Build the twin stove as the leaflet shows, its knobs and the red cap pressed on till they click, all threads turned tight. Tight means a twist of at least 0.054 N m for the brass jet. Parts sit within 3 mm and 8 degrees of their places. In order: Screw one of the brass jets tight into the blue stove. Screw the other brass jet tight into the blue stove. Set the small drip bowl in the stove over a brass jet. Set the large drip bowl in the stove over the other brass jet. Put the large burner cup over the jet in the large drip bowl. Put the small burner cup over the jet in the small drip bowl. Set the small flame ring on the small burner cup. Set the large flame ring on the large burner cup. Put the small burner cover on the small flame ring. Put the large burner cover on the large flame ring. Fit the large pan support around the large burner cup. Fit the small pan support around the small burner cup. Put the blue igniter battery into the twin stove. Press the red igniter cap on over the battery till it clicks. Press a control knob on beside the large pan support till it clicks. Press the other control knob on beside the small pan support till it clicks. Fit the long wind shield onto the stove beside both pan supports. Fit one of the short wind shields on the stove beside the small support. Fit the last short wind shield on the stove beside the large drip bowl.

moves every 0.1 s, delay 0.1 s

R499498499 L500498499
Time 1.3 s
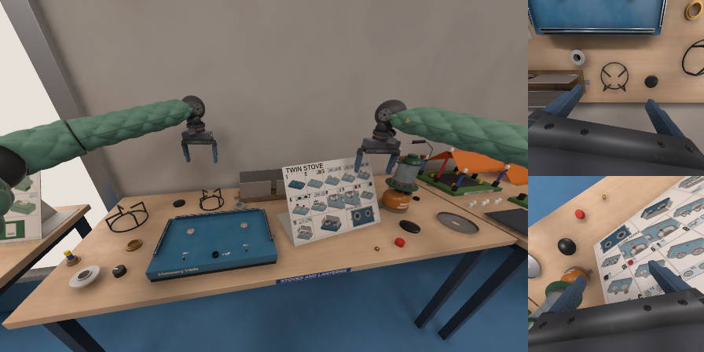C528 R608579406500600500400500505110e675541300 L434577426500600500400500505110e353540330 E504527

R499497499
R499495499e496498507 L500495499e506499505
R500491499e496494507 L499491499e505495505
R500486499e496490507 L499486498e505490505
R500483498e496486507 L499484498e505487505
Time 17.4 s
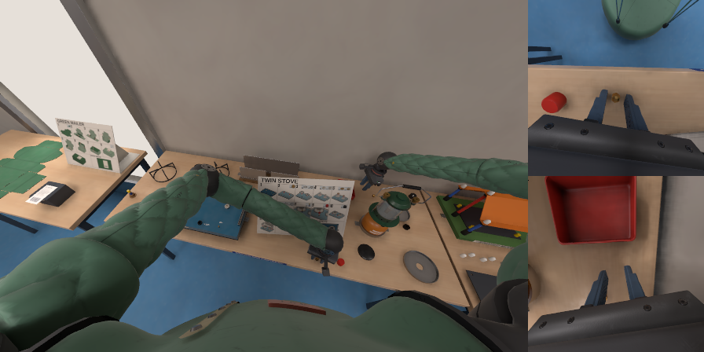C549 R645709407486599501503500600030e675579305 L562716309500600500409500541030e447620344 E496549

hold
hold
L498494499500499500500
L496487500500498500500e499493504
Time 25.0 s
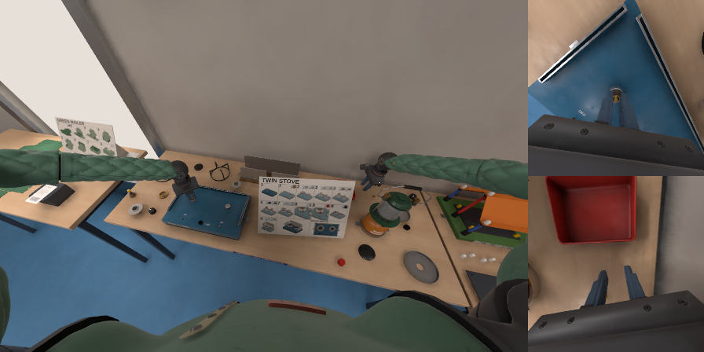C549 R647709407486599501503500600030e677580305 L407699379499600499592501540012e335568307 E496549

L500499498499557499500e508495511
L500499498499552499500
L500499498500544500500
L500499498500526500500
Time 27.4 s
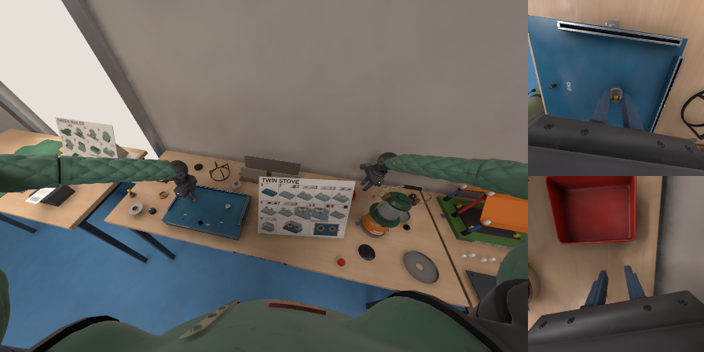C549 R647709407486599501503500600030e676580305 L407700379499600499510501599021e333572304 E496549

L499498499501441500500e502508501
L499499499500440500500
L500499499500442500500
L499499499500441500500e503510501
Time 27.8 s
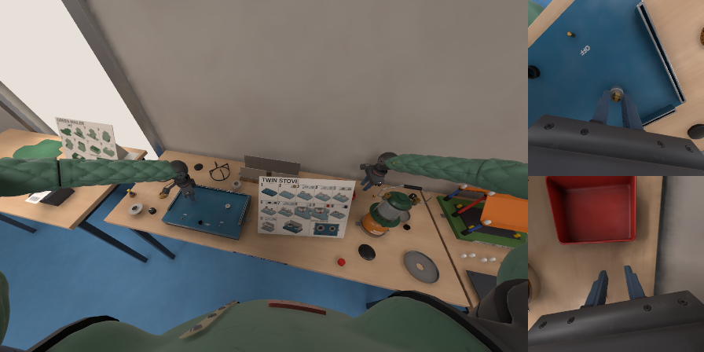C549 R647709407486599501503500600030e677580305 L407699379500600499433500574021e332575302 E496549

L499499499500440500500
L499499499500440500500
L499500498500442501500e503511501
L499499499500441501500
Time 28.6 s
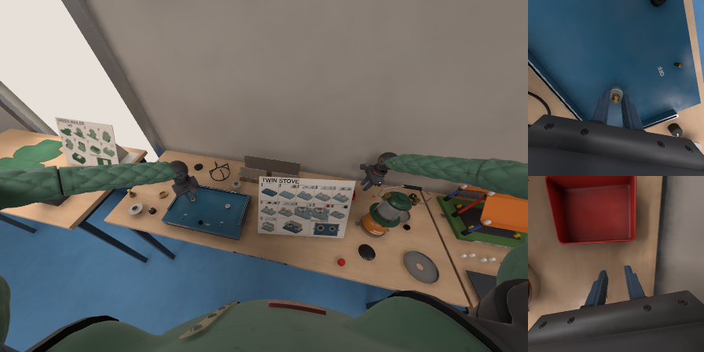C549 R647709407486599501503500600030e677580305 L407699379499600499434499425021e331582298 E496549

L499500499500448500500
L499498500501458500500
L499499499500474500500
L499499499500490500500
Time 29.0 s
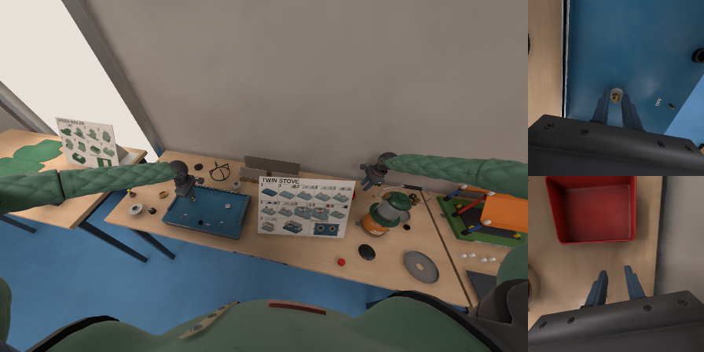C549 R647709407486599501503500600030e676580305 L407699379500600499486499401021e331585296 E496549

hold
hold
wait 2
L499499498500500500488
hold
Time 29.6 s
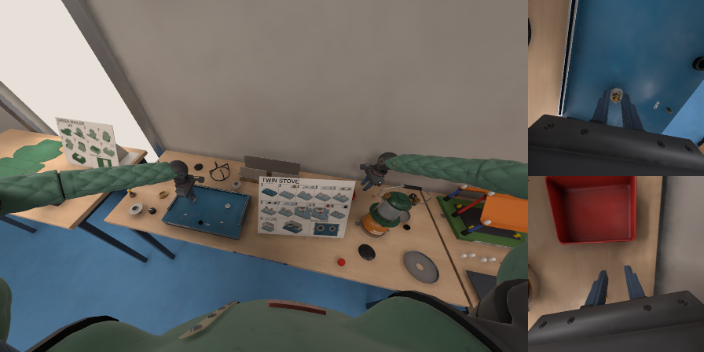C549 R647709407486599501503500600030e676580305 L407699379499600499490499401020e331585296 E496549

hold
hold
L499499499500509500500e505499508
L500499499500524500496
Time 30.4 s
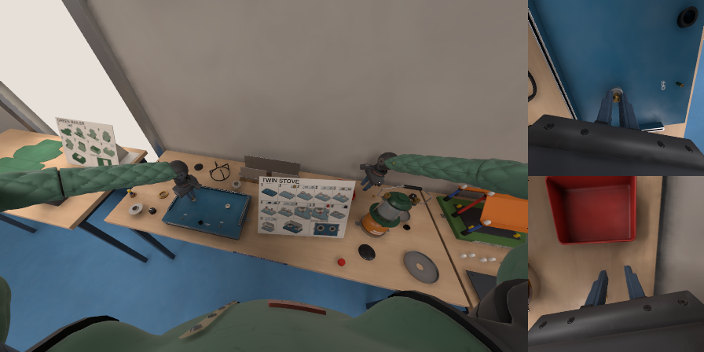C549 R647709407486599501503500600030e677580305 L407700379500600500434499425012e331583297 E496549

L499499498500558500500
L500499498500559500500
L500499498500560500500e507494512
L500499498499560500500
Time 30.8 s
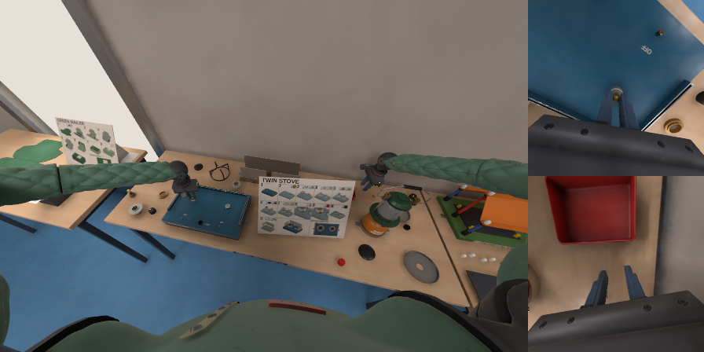C549 R647709407486599500503500600030e676580305 L407699379499600500400499499012e331579299 E496549

L500499498499558500500
L500499498500560500500e507496511
L499499498500559499500
L499499498499560500500e508493513
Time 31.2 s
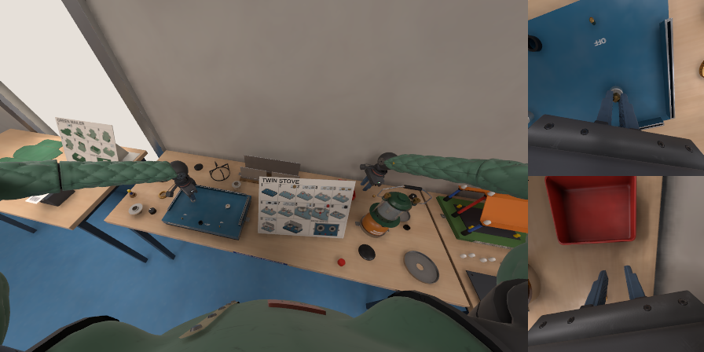C549 R647709407486599501503500600030e677580305 L407700379500600500441500581012e332575302 E496549

L499499498500558500500
L500499498500559500500e508492513
L500499498500559500500
L499499498499559500500
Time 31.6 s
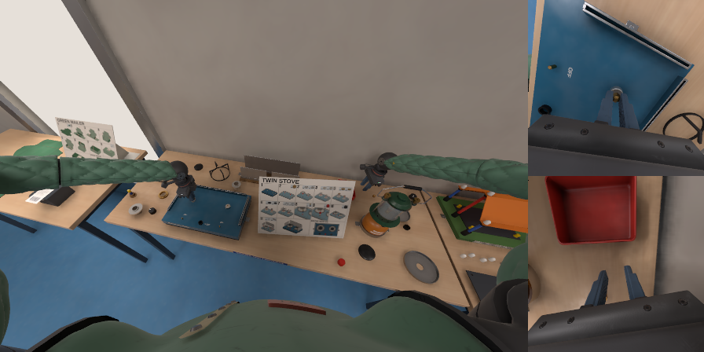C549 R647709407486599501503500600030e676580305 L407700379499600500510500599012e333572304 E496549

L500499498499559500500e508494512
L499499498500560500500
L500499499500560500500
L500499499500559500500e508495511
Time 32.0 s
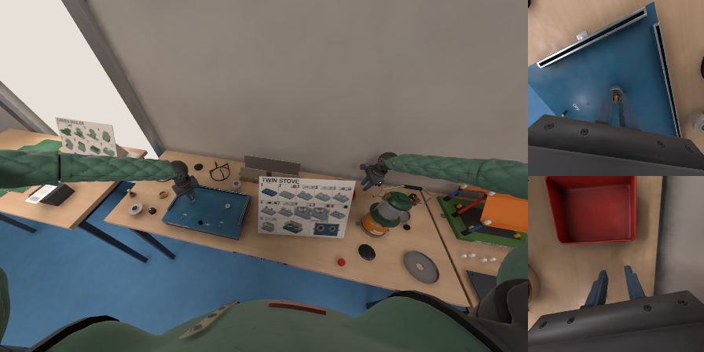C549 R647709407486599501503500600030e677580305 L406699379499600500587501550012e334568306 E496549

L500499498500560499500
L500499499500558499500e509495512
L500499498500556500500
L500499499500550500500
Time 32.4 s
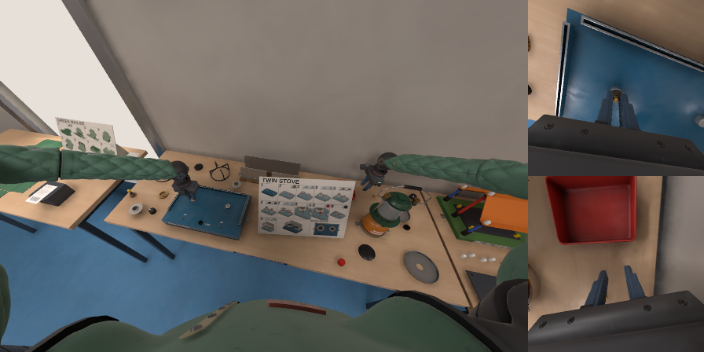C549 R647709407486599501503500600030e677580305 L407700379499600500595501470012e336565309 E496549

L500499499500535500500
L500499499500517500500
Le506501507
hold
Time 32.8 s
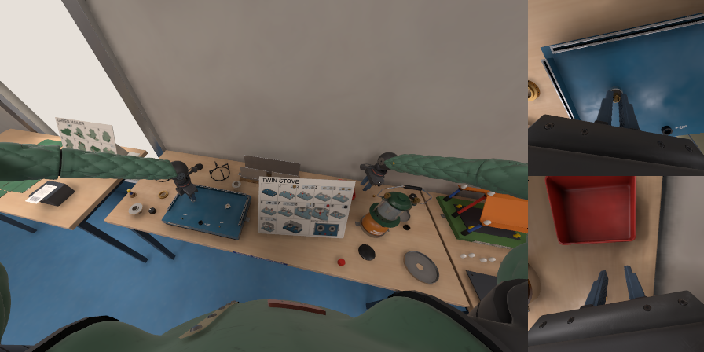C549 R647709407486599501503500600030e677580305 L407700379499600500581501441012e336564309 E496549

hold
L500499498500499499510
L500499498499499499509
hold
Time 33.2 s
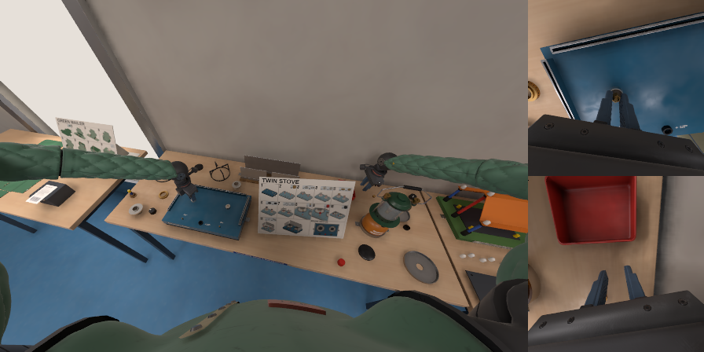C549 R647709407486599500503500600030e676580305 L407700379500600500581500441022e336564309 E496549

L499499500500500500500
L499499499501491500500
L499499499500475500500e504506504
L499499499500460500500
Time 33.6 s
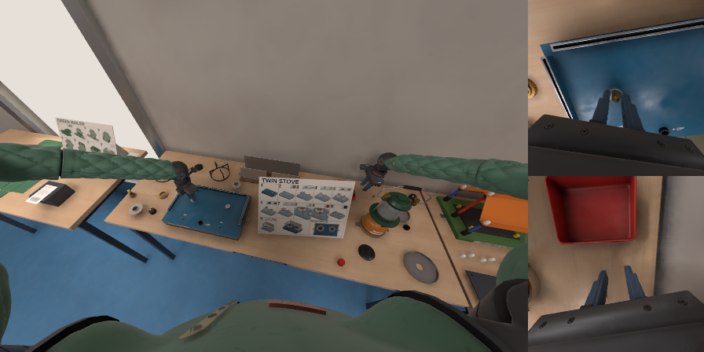C549 R647709407486599501503500600030e676580305 L407700379500600499589500455021e336565309 E496549

L499498499500449500500e503507503
L499499498500444501500
L499498499500442501500
L499499499500440500500e501513499
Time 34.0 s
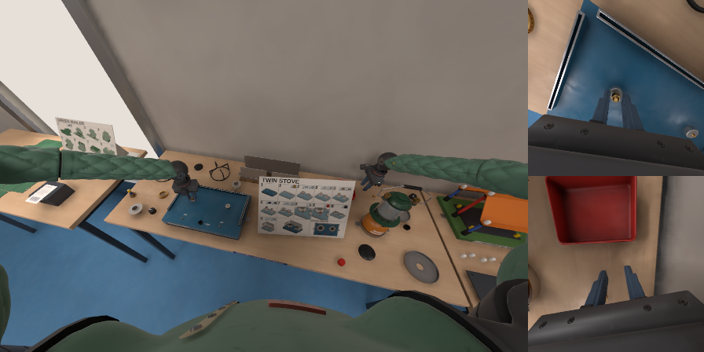C549 R647709407486599501503500600030e676580305 L407699379499600499596501529021e335567307 E496549

L499500499500440500500
L499499499500441500500e502509501
L499499498500440500500
L499498499501440501500
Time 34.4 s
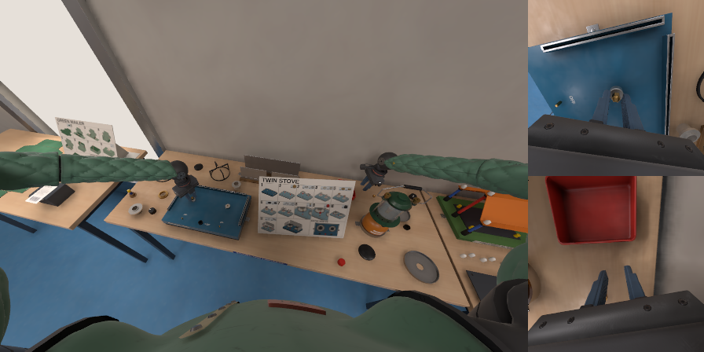C549 R647709407486599501503500600030e677580305 L407699379500600499550501586021e334570306 E496549

L500499499500441501500e503512501
L500500499500441500500
L499499500500442500500e503508502
L498500498500440500500
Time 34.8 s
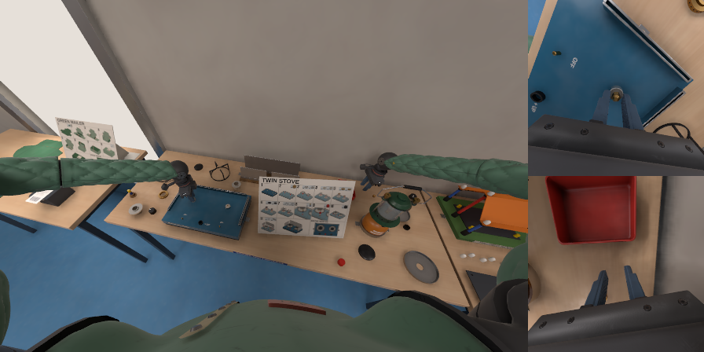C549 R647709407486599501503500600030e676580305 L407700379500600499459501591021e333574303 E496549

L499498499501441500500
L499499498500442500500e502510500
L499499499500442500500
L500498500500441500500
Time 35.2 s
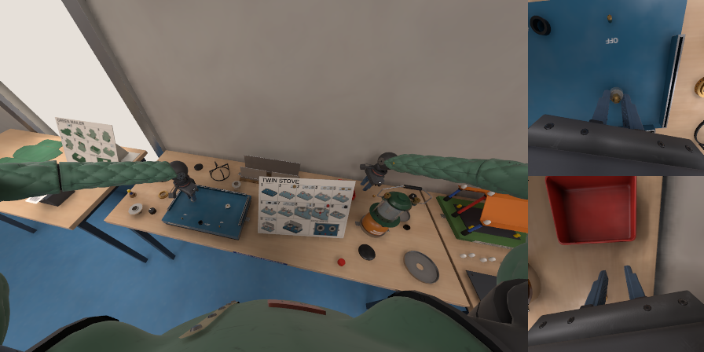C549 R647709407486599501503500600030e677580305 L407699379500600499405500531021e332577301 E496549

L499499499500439500500e503512500
L499499499500441500500
L499499499500442501500e503510501
L500500498500441500500
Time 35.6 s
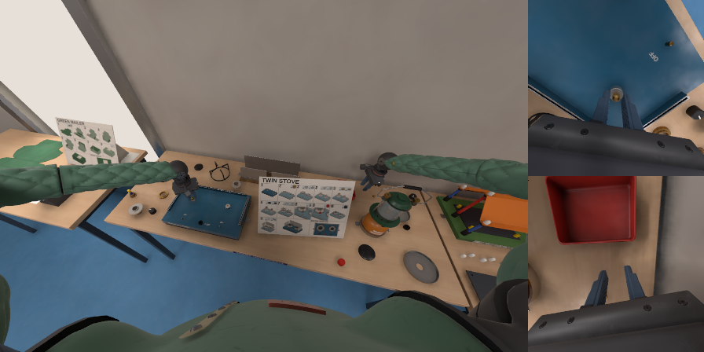C549 R647709407486599501503500600030e676580305 L407700379499600499414499449021e331581298 E496549

L500499499501441500500e503509501
L499499498500445500500
L499498499500451500500
L499499499500466500500
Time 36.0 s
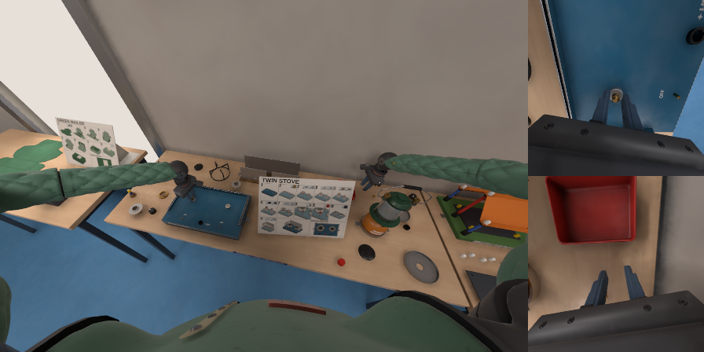C549 R647709407486599501503500600030e676580305 L407699379500600499475499403021e331584296 E496549

L499500499501483500500
hold
L499499499500500500500
hold
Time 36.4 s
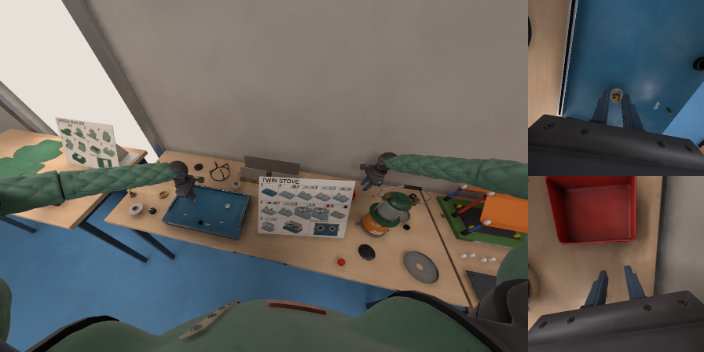C549 R647709407486599501503500600030e676580305 L407700379500600500490500401021e331585296 E496549

hold
L499499498500500500488
hold
hold
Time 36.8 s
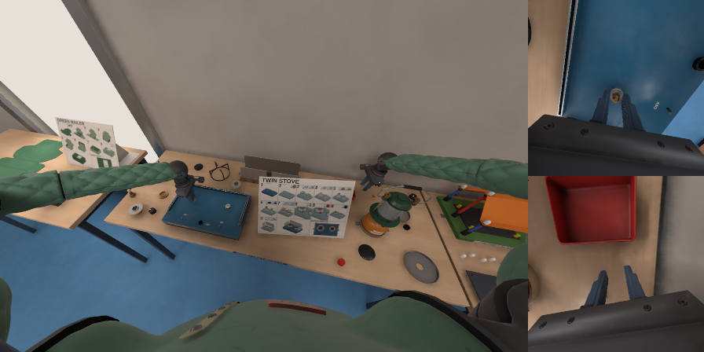C549 R647709407486599501503500600030e676580305 L407700379500600499490499401015e331585296 E496549

hold
L499499499500509500500e505499508
L499499499500525500496
L499499499500540500500e505495510
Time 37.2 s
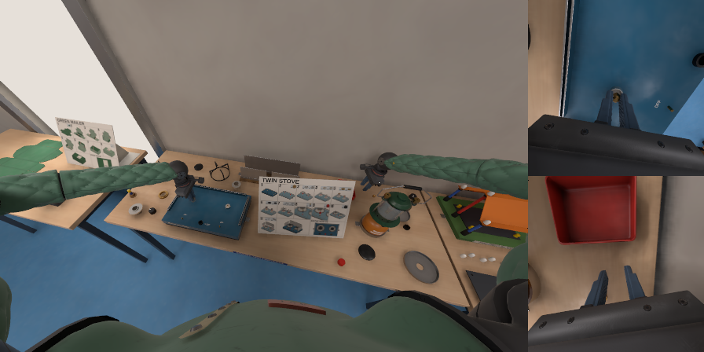C549 R647709407486599501503500600030e676580305 L407700379500600499475499403012e331584296 E496549

L499499499500552500500
L499499499500557500500e506495511
L499499499500558500500
L499499499500559500500e506494511
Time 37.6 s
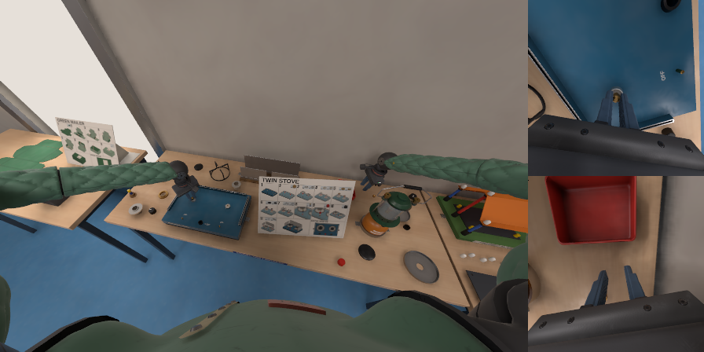C549 R647709407486599501503500600030e676580305 L407700379499600500415499448012e331581298 E496549

L499499499500560500500
L499499499500559500500e507492513
L499499499500559500500
L500499499500560500500
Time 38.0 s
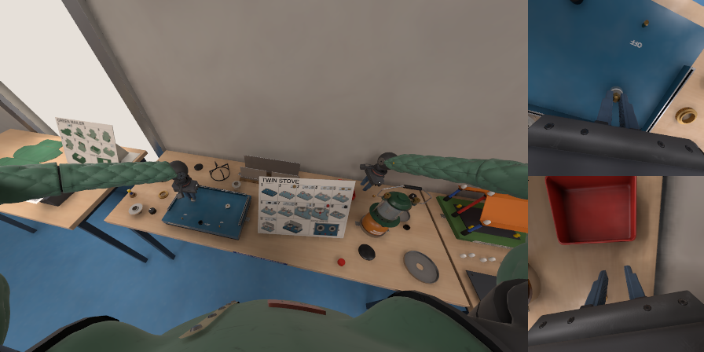C549 R647709407486599501503500600030e676580305 L406700379499600500404500529012e332577301 E496549

L500499499500560500500e507493512
L500499498499560500500
L500500498499559500500
L500500498500559499500e507494511
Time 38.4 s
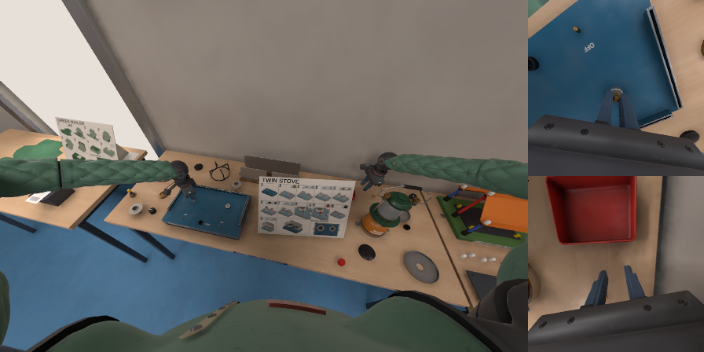C549 R647709407486599501503500600030e677580305 L407699379499600499459500591012e333574303 E496549

L500499498500559499500
L500499498500560500500
L500499498500559500500e507497510
L500500498500559499500
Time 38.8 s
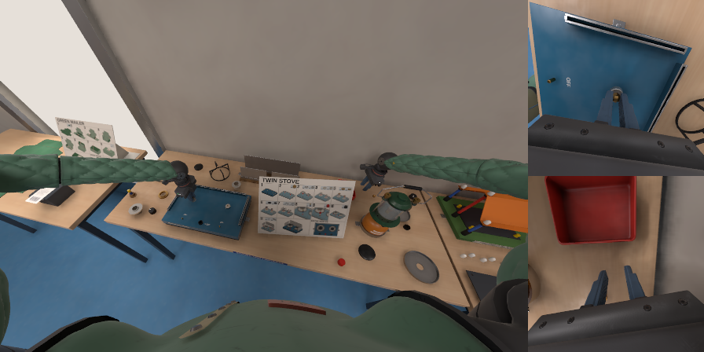C549 R647709407486599500503500600030e677580305 L407700379499600500540501591012e334571305 E496549

L500500498500560499500e508493512
L500500498500559500500
L500500498500559500500
L500499498499559500500e508495511
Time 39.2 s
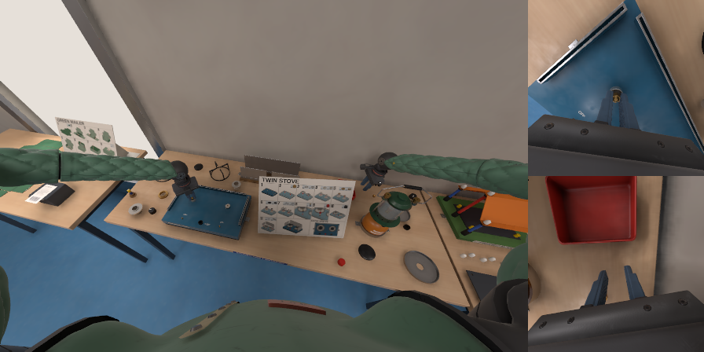C549 R647709407486599501503500600030e677580305 L406699379499600500595501531012e335567307 E496549

L500500498499560500500
L500500498500556499500
L500499498500549499500e508497510
L500499498500535500500
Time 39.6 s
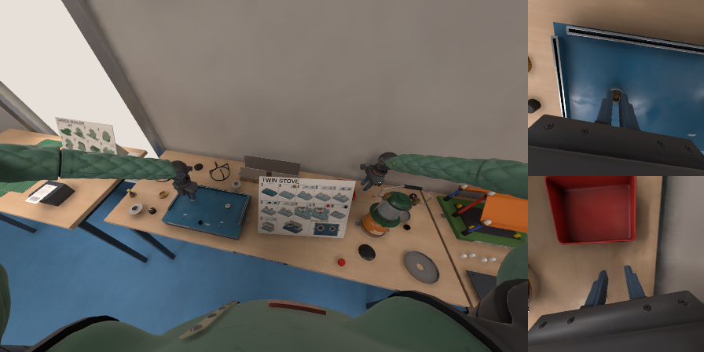C549 R647709407486599501503500600030e677580305 L406700379500600500589500455012e336564309 E496549

L500499498500517500500
hold
hold
L500499498500500500510
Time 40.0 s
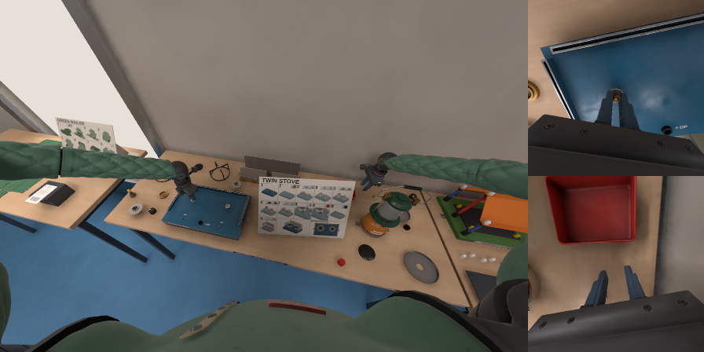C550 R647709407486599500503500600030e677580305 L407700379499600500581501441012e337564310 E496549

L500499498499500500509
hold
hold
L499500499501497499500
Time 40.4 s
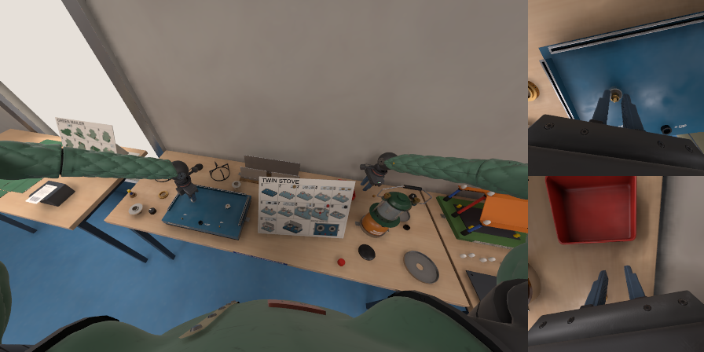C549 R647709407486599501503500600030e676580305 L407700379499600499581500441021e337564310 E496549

L499500499501483500500
L498499499500467500500
L499499499500453500500e503510502
L499499499500446500500
